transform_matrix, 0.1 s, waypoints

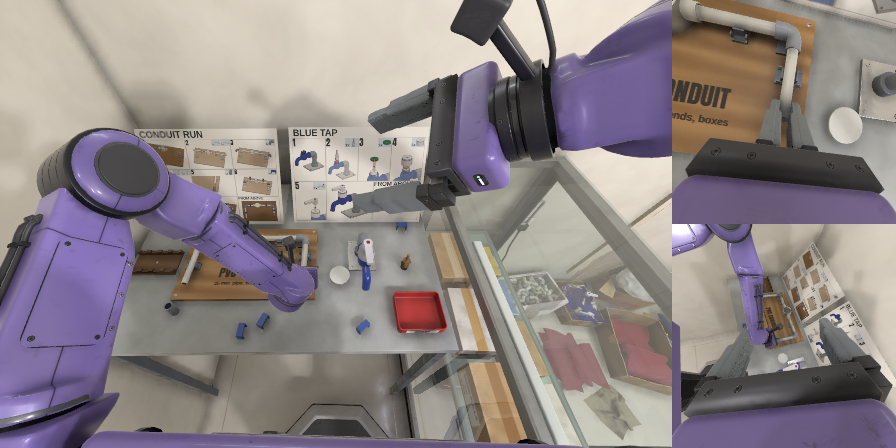R 371 -37 495, 37 73 -58, 91 -17 37, 94. L 492 102 25, 62 2 -79, 4 -100 0, 14. Base. Camera 127 2 678, 64 2 -77, 2 -100 0
right matrix: -0.171 0.915 0.366 0.371 0.665 -0.167 0.728 -0.037 0.727 0.368 -0.580 0.495; gripper: 0.094
left matrix: 0.786 0.036 0.617 0.492 0.028 -0.999 0.023 0.102 0.618 -0.001 -0.786 0.025; gripper: 0.014
base: 0.000 0.000 0.000

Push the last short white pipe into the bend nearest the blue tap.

right matrix: -0.171 0.915 0.366 0.371 0.665 -0.167 0.728 -0.037 0.727 0.367 -0.580 0.495
left matrix: 0.785 0.028 0.618 0.505 0.022 -1.000 0.018 0.104 0.618 0.000 -0.786 0.025; gripper: 0.007
